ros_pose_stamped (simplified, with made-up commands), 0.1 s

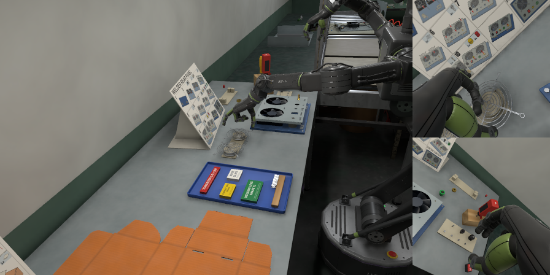R 394 -272 332, 1 -2 -100, 100 -1 1, 36, tips 15 21 124, 23 72 126, 6 72 125, -10 40 66, -22 39 59. L 634 271 71, -3 1 -100, -100 1 3, 61, tips 15 -5 124, 19 -31 88, 4 -132 118, -9 -33 68, -19 -34 62. Base. Camera 315 1497 690, 33 -82 -47, -94 -34 -7
right_pose: {position: {x: 0.3940, y: -0.2720, z: 0.3324}, orientation: {x: 0.710, y: 0.704, z: -0.004, w: 0.010}}
right_gripper: {position: 0.0363}
right_thumb: {thumb_x: 0.0151, thumb_y: 0.0209, thumb_z: 0.1240}
right_index: {index_x: 0.0235, index_y: 0.0721, index_z: 0.1256}
right_middle: {middle_x: 0.0063, middle_y: 0.0723, middle_z: 0.1252}
right_ring: {ring_x: -0.0098, ring_y: 0.0402, ring_z: 0.0662}
right_little: {little_x: -0.0216, little_y: 0.0393, little_z: 0.0591}
left_pose: {position: {x: 0.6339, y: 0.2705, z: 0.0715}, orientation: {x: 0.705, y: -0.710, z: -0.013, w: 0.005}}
left_gripper: {position: 0.0610}
left_thumb: {thumb_x: 0.0148, thumb_y: -0.0053, thumb_z: 0.1241}
left_index: {index_x: 0.0194, index_y: -0.0308, index_z: 0.0877}
left_middle: {middle_x: 0.0043, middle_y: -0.1317, middle_z: 0.1183}
left_ring: {ring_x: -0.0092, ring_y: -0.0328, ring_z: 0.0678}
left_little: {little_x: -0.0194, little_y: -0.0337, little_z: 0.0616}
base: {forward: 0.0000, left: 0.0000, turn_left: 0.000}

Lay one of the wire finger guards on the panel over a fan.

right_pose: {position: {x: 0.3939, y: -0.2719, z: 0.3325}, orientation: {x: 0.710, y: 0.704, z: -0.004, w: 0.011}}
right_gripper: {position: 0.0367}
right_thumb: {thumb_x: 0.0149, thumb_y: 0.0202, thumb_z: 0.1239}
right_index: {index_x: 0.0237, index_y: 0.0726, index_z: 0.1252}
right_middle: {middle_x: 0.0063, middle_y: 0.0725, middle_z: 0.1252}
right_ring: {ring_x: -0.0099, ring_y: 0.0403, ring_z: 0.0654}
right_little: {little_x: -0.0213, little_y: 0.0393, little_z: 0.0592}
left_pose: {position: {x: 0.6342, y: 0.2710, z: 0.0654}, orientation: {x: 0.701, y: -0.713, z: -0.014, w: 0.005}}
left_gripper: {position: 0.0614}
left_thumb: {thumb_x: 0.0149, thumb_y: -0.0054, thumb_z: 0.1241}
left_index: {index_x: 0.0194, index_y: -0.0308, index_z: 0.0876}
left_middle: {middle_x: 0.0044, middle_y: -0.1317, middle_z: 0.1179}
left_ring: {ring_x: -0.0097, ring_y: -0.0326, ring_z: 0.0671}
left_little: {little_x: -0.0184, little_y: -0.0338, little_z: 0.0621}
